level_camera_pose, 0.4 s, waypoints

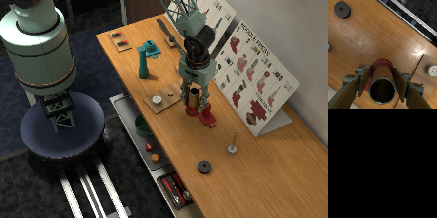R 125 1313 1084, 0 100 0, -82 0 57, 58. Camera 2241, 0 78 62, 100 0 0
R531828521500600500418500557058

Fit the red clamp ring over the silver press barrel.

R531829521500600500469500595045
